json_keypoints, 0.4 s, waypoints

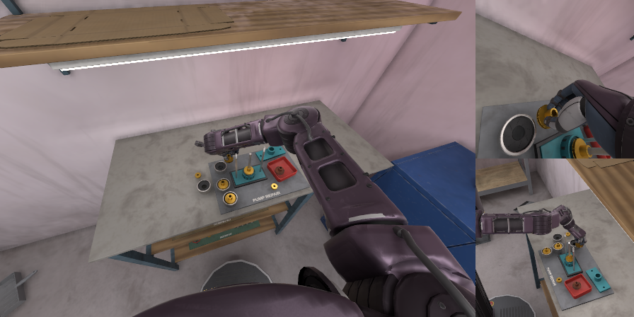R 571 -24 980, 0 0 -100, 82 -58 0, 11, tips 13 26 104, 20 49 105, 5 50 105, -8 33 49, -18 33 44. Base. Head -7 52. Camera 127 -11 1523, 62 -7 -78, -12 -99 0
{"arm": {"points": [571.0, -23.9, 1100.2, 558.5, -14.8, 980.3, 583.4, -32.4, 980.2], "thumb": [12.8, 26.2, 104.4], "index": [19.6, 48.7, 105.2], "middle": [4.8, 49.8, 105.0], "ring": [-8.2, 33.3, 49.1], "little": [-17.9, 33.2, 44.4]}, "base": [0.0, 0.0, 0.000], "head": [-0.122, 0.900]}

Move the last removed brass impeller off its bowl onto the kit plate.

{"arm": {"points": [582.2, -49.4, 1066.2, 576.1, -41.5, 946.2, 589.7, -56.1, 946.2], "thumb": [13.8, 37.3, 101.1], "index": [18.6, 43.5, 103.2], "middle": [4.6, 43.4, 102.0], "ring": [-8.2, 34.3, 48.0], "little": [-17.6, 33.6, 43.8]}}
